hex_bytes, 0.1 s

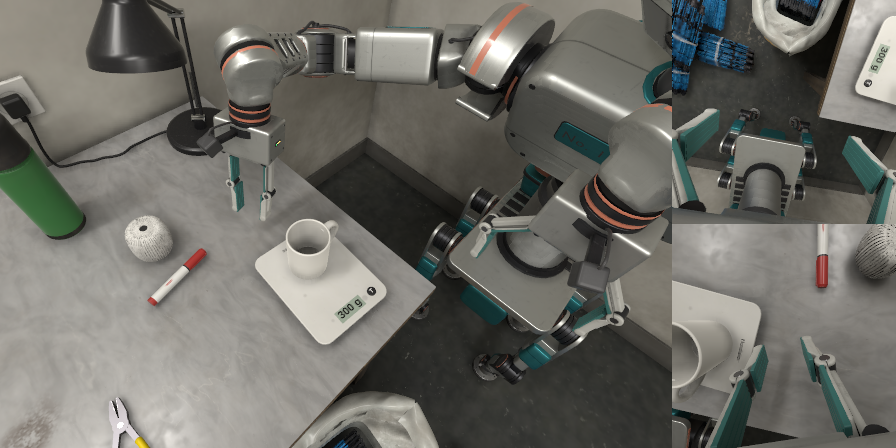R -118 566 441, -6 98 -21, -93 2 36, 44. L 294 452 230, 0 100 0, -71 0 70, 144. Camera 670, 6 81 58, 100 -7 0

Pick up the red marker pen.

9498518667E880582FB10800800800800800800000
